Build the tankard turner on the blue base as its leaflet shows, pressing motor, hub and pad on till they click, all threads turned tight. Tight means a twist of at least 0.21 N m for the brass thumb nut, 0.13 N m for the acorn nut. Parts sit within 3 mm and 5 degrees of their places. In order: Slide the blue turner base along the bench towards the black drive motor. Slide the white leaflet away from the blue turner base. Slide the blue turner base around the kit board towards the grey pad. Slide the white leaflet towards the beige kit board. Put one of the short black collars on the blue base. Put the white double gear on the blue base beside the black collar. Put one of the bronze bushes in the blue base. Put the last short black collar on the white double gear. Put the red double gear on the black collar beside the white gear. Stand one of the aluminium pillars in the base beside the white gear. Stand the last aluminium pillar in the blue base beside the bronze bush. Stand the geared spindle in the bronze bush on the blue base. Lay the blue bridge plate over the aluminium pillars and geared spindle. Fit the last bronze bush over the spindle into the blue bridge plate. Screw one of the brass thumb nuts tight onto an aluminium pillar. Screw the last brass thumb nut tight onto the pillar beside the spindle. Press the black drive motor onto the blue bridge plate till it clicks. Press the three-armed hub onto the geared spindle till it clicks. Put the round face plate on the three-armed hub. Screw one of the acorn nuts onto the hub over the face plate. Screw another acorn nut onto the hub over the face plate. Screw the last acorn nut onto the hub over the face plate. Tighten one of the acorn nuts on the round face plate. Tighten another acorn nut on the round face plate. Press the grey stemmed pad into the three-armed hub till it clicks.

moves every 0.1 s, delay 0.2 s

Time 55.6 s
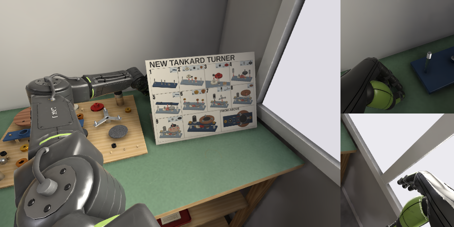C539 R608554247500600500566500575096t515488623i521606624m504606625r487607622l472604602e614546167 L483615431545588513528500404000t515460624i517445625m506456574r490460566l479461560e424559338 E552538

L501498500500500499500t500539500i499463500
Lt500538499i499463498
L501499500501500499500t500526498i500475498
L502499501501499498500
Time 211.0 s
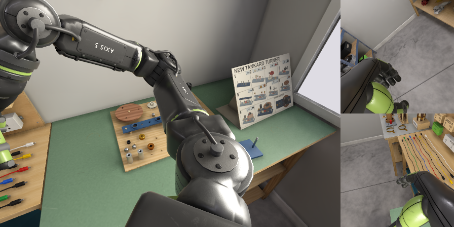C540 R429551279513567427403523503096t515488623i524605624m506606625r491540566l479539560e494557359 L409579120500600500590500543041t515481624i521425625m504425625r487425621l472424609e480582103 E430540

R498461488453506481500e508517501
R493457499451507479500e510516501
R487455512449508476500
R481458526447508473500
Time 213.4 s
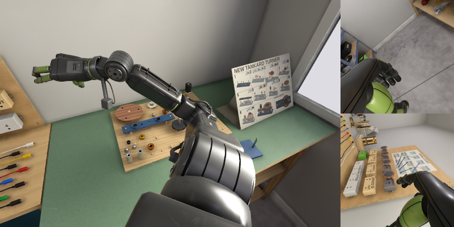C541 R417574369442567546419457460096t515488623i524605624m506606625r491540566l479539560e525594351 L409579120500600500590500543041t515481624i521425625m504425625r487425621l472424609e480582103 E430540

R534540509484502478500e508497500
R533533505485501481500e507498499
R532528502485500483500e507498499
R529523499487500485500e506497500
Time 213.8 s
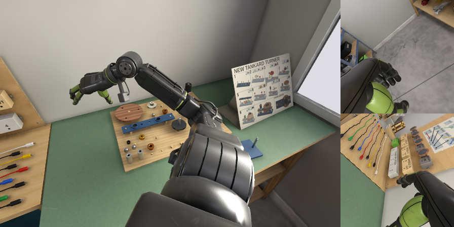C541 R432595374471592527406478472096t515488623i524605624m506606625r491540566l479539560e529594351 L409579120500600500590500543041t515481624i521425625m504425625r487425621l472424609e480582103 E430540

R526517498489500487500e504497501
R523512498490499489500e504497501
R519509498492499491500e503498500
R514507498494499493500
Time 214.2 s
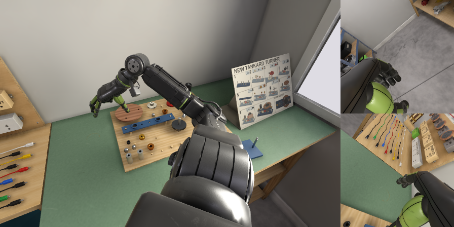C541 R445605373491599509403493475096t515488623i524605624m506606625r491540566l479539560e532593350 L409579120500600500590500543041t515481624i521425625m504425625r487425621l472424609e480582103 E430540

R510504498495499496500
R506502499497500497500
hold
hold
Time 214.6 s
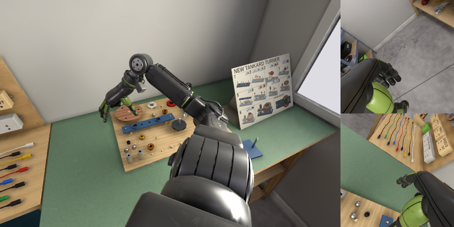C541 R451608372499600500404499473096t515488623i524605624m506606625r491540566l479539560e533593350 L409579120500600500590500543041t515481624i521425625m504425625r487425621l472424609e480582103 E430540

hold
hold
R500499499
hold
hold
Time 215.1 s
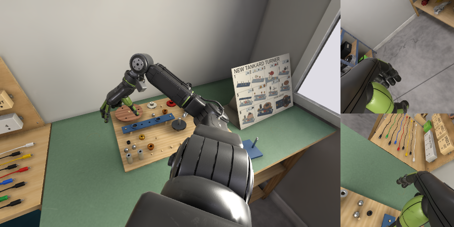C541 R452608372500600500404500474096t515488623i524605624m506606625r491540566l479539560e533592350 L409579120500600500590500543041t515481624i521425625m504425625r487425621l472424609e480582103 E430540

hold
R500507500t500509501i500488501m500491500
R500516500t500512501i500485501m500488500
R500525500t500513501i500487500m500488500
R500530500t500512500i500489500m500488500
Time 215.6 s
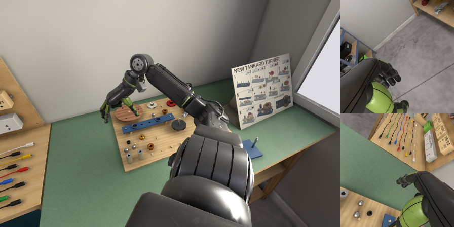C541 R452610372500600500403500474093t515492624i524598626m506602625r491540566l479539560e533594349 L409579120500600500590500543041t515481624i521425625m504425625r487425621l472424609e480582103 E430540

R500533499500499500500t500513500i500488500m500488500
R500533500t500513500i500487500m500488500
R500533500t500512500i500488500m500488500
R500531500t500511500i500493500m500488500
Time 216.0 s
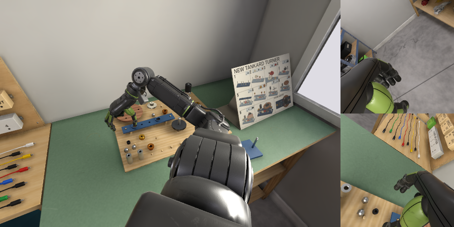C541 R452623371500600500404500473061t515508624i524582625m506586625r491540566l479539560e534600345 L409579120500600500590500543041t515481624i521425625m504425625r487425621l472424609e480582103 E430540

R500525500t500509500i500495500m500489500
R500517500t500502500i500496500m500495500
R500508500t500503500m500497500
Rt500503499i500497499m500497499l500500499
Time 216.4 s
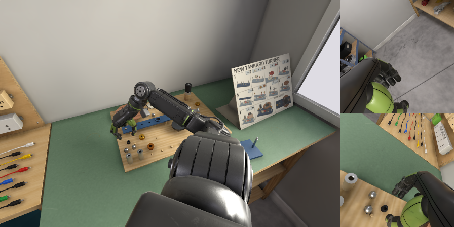C541 R452636372500600500404500473036t515521624i524573625m506572625r491540566l479539560e535604342 L409579120500600500590500543041t515481624i521425625m504425625r487425621l472424609e480582103 E430540

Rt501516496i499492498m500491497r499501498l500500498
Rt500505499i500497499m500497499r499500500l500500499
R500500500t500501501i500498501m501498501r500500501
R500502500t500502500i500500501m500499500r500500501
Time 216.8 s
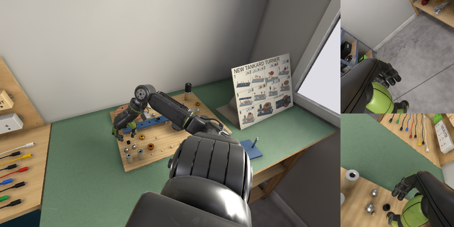C541 R452637371500600500404500473022t516529623i523566624m506566624r490540565l479539559e535605342 L409579120500600500590500543041t515481624i521425625m504425625r487425621l472424609e480582103 E430540

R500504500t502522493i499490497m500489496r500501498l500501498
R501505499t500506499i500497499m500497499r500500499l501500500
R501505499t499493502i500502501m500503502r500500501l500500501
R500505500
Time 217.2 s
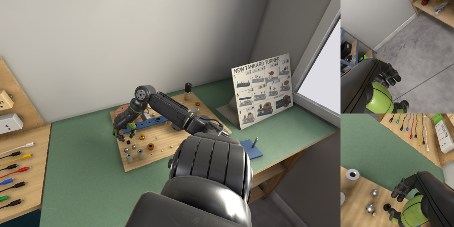C541 R452638371500600500404500473006t516540620i523561623m506560622r490541565l478539558e535605341 L409579120500600500590500543041t515481624i521425625m504425625r487425621l472424609e480582103 E430540

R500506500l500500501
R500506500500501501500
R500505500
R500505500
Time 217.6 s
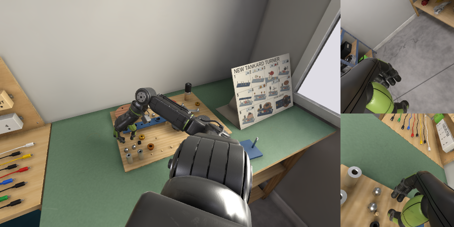C541 R452641371500600500404500473023t515528624i523566625m506566625r490540566l478539559e535606340 L409579120500600500590500543041t515481624i521425625m504425625r487425621l472424609e480582103 E430540

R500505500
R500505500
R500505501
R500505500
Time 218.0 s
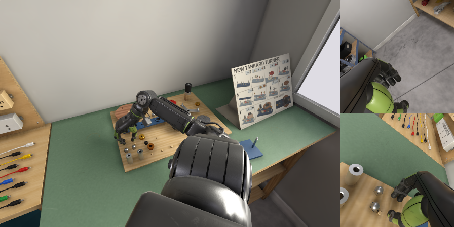C541 R452643371499600500403499474024t515527624i523566625m506566625r490540566l479539560e535607340 L409579120500600500590500543041t515481624i521425625m504425625r487425621l472424609e480582103 E430540

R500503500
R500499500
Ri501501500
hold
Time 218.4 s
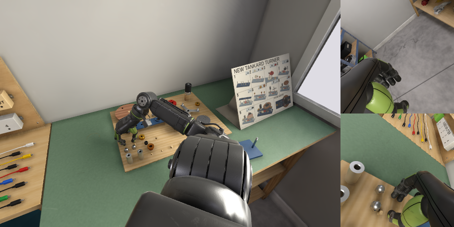C540 R452644371499600500403499474024t515527624i523565625m506566625r490540566l479539560e535608340 L409579120500600500590500543041t515481624i521425625m504425625r487425621l472424609e480582103 E430540

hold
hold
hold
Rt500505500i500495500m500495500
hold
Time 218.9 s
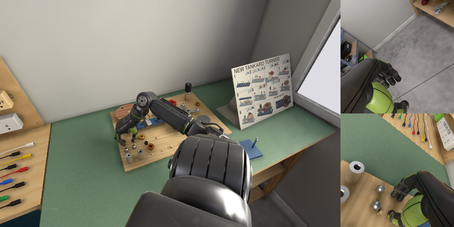C541 R452644371499600500404499474024t515527624i524566625m506566625r490540566l479539560e535608339 L409579120500600500590500543041t515481624i521425625m504425625r487425621l472424609e480582103 E430540

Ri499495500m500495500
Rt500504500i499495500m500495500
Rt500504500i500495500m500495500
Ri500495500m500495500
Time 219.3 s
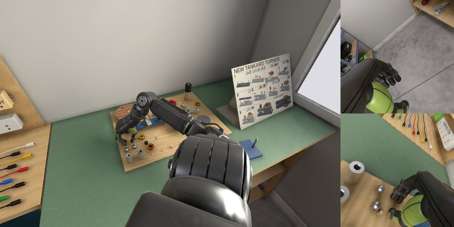C541 R452644371499600500404499474013t515532624i524561625m506560625r490540566l479539560e535608339 L409579120500600500590500543041t515481624i521425625m504425625r487425621l472424609e480582103 E430540

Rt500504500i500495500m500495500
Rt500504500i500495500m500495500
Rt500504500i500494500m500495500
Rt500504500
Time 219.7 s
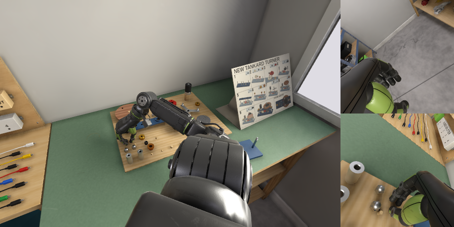C541 R452644371499600500404499474002t515537624i524554626m506554626r490540566l479539560e535608339 L409579120500600500590500543041t515481624i521425625m504425625r487425621l472424609e480582103 E430540

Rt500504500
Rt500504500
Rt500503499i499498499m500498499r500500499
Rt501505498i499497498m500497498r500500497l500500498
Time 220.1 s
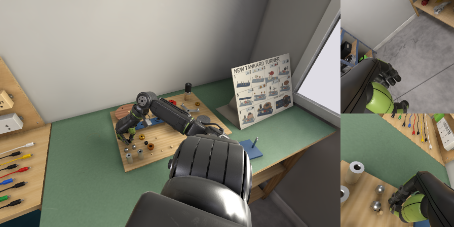C541 R452644371499600500404499474000t515540625i524551626m506551626r490540566l479539560e535608339 L409579120500600500590500543041t515481624i521425625m504425625r487425621l472424609e480582103 E430540

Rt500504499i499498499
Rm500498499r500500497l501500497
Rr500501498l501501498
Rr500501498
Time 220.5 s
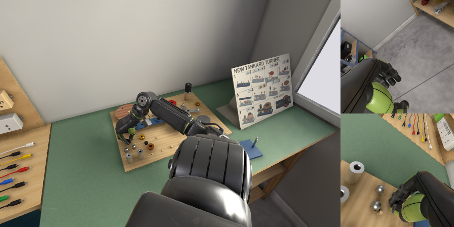C541 R452644371499600500404499474000t515541624i523551625m506550625r490540563l479539557e535608339 L409579120500600500590500543041t515481624i521425625m504425625r487425621l472424609e480582103 E430540

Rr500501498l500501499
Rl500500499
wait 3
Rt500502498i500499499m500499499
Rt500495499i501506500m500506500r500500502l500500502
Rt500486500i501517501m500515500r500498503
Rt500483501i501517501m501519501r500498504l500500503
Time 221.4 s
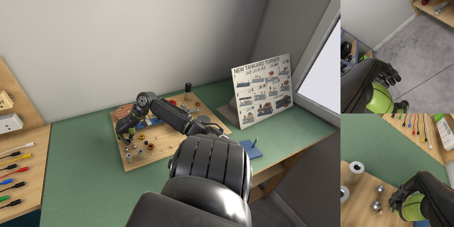C541 R452644371499600500404499474000t515541624i523551625m506551625r490541561l479540555e535608339 L409579120500600500590500543041t515481624i521425625m504425625r487425621l472424609e480582103 E430540

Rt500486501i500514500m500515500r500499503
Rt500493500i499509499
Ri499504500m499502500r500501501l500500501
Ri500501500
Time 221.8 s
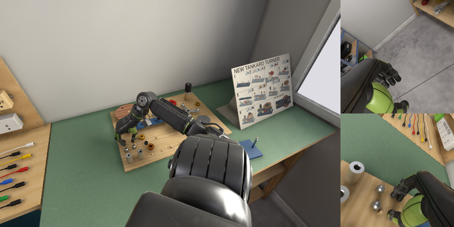C541 R452644371499600500404499474029t515525625i524568626m507569625r490539565l478540558e535608339 L409579120500600500590500543041t515481624i521425625m504425625r487425621l472424609e480582103 E430540

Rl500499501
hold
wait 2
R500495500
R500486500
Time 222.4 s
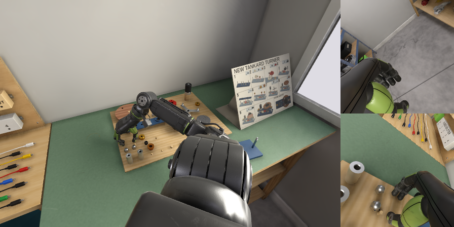C541 R452644371499600500404499474032t515523624i524571626m506570626r490540566l478539560e535608339 L409579120500600500590500543041t515481624i521425625m504425625r487425621l472424609e480582103 E430540

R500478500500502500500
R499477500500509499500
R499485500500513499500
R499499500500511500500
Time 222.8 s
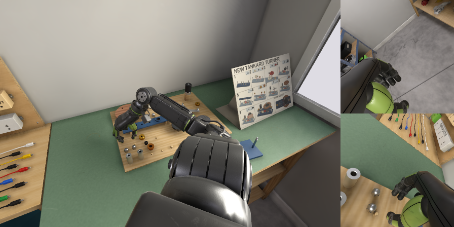C541 R452637371500600500402500479032t515523624i524571626m506570626r490540566l478539560e536605341 L409579120500600500590500543041t515481624i521425625m504425625r487425621l472424609e480582103 E430540

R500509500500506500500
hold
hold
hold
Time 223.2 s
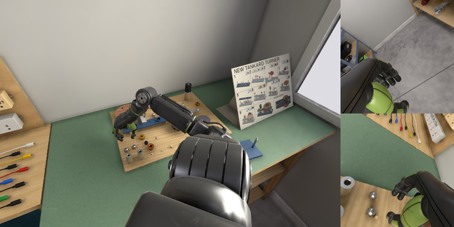C540 R452638371500600500401500490032t515523624i524571626m506570626r490540566l478539560e537607339 L409579120500600500590500543041t515481624i521425625m504425625r487425621l472424609e480582103 E430540

R506499501500495500500
R515497501500489500500
R525496502500481500500
R532495502500475499500
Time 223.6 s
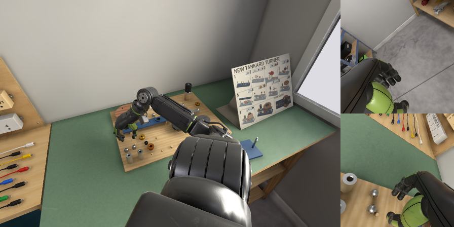C541 R455637372500600500402500482032t515523624i524571626m506570626r490540566l478539560e539606340 L409579120500600500590500543041t515481624i521425625m504425625r487425621l472424609e480582103 E430540

R534494502500474500500
R532495502500475500500
R521503502499484499500
R509509501499493499500
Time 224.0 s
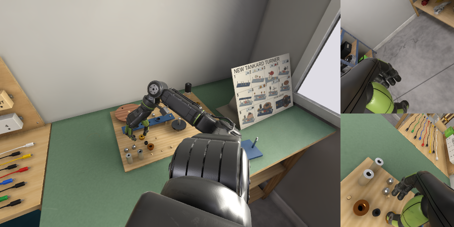C541 R469635373499600501415500448032t515523624i524571626m506570626r490540566l478539560e543601341 L409579120500600500590500543041t515481624i521425625m504425625r487425621l472424609e479582103 E430540

R502508500
hold
hold
hold
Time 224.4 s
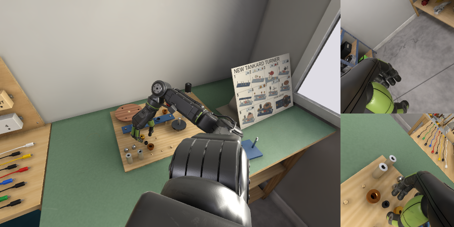C541 R471638373500600500418500443032t515523624i524571626m506570626r490540566l478539560e543601341 L409579120500600500590500543041t515481624i521425625m504425625r487425621l472424609e480582103 E430540

R499501500t500502500i500498500m500498500
R500503499500499500500t501507499i499496499m500496499r500500499l501500499
R500504498t500502500i500499500m500499500r499500500l501500500
R500505497t500507499i499496499m500497499r500500499l501500499
R500505497t499500500i500500501m500499500r500500501l500500501
R501504498t500506499i500497500m500496499r500500499l500500499
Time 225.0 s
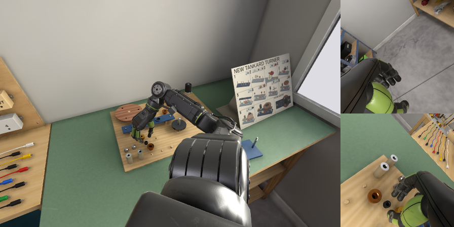C541 R471640372500600500419500442026t515527624i524568625m506568625r490540565l479539559e543602341 L409579120500600500590500543041t515481624i521425625m504425625r487425621l472424609e480582103 E430540

R501504498t500500501i501500500m500499500r500500501l500500501
R500505498t500498501i500499500m500500501
R500505498
R500505499
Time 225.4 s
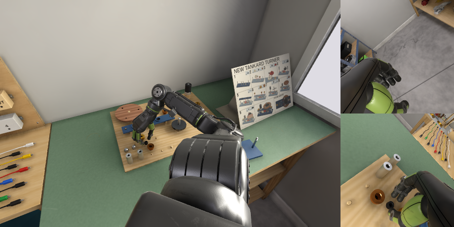C541 R472642371500600500419500442020t515531624i524566625m506565625r490540565l479539559e544603340 L409579120500600500590500543041t515481624i521425625m504425625r487425621l472424609e480582103 E430540

R500506500
R500506501
R500505500
R500500500
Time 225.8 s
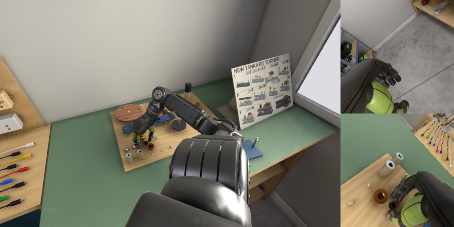C541 R472644371500600500419500442023t515528625i523566625m506566626r490540566l479539560e544603339 L409579120500600500590500543041t515481624i521425625m504425625r487425621l472424609e480582103 E430540

Rt500499500m500501500
hold
hold
Ri500501500
